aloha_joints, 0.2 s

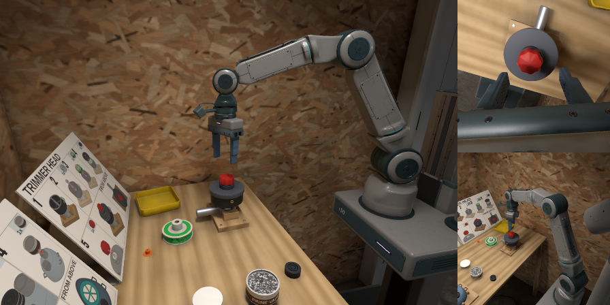R joints 13 25 2 85 2 70 140, 590 -96 1049, 2 4 -100, 48 -88 -3, 69. Torso joints 477. Base. Camera 742 654 1341, -20 -92 -34, -98 21 0
[0.226, 0.436, 0.040, 1.481, 0.030, 1.217, 2.445, 0.63, 0.477, 0.000, 0.000, 0.000]

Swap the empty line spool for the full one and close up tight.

[0.148, 0.430, -0.034, 1.484, 0.027, 1.228, 2.770, 0.60, 0.477, 0.000, 0.000, 0.000]
